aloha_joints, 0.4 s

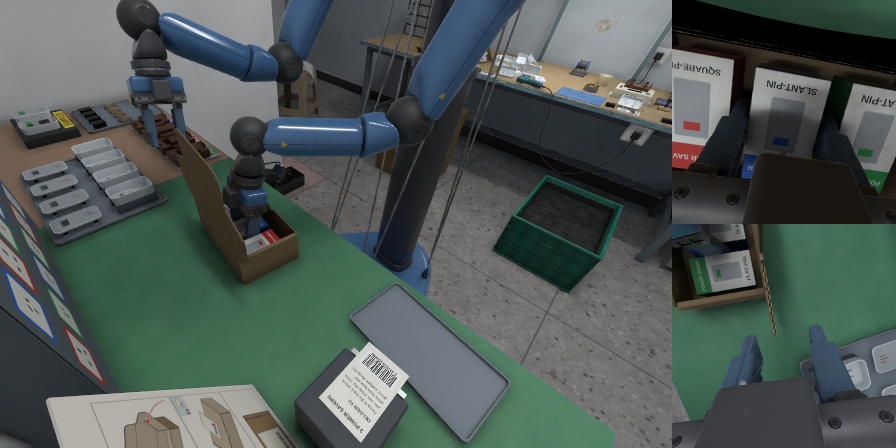R joints 4 23 93 23 -107 -87, 591 -169 205, 15 36 -92, 99 -1 16, 45. L joints -27 15 77 -5 -82 27, 528 9 42, 21 0 -98, -1 -100 0, 61. Torso joints 718. Base. Camera 708 524 542, -49 -55 -67, -78 62 6
[-0.475, 0.269, 1.350, -0.095, -1.431, 0.472, 0.65, 0.072, 0.407, 1.624, 0.403, -1.873, -1.512, 0.48, 0.718, 0.000, 0.000, 0.000]

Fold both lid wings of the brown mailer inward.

[-0.475, 0.267, 1.429, -0.094, -1.508, 0.465, 0.65, 0.072, 0.407, 1.624, 0.403, -1.873, -1.512, 0.48, 0.718, 0.000, 0.000, 0.000]
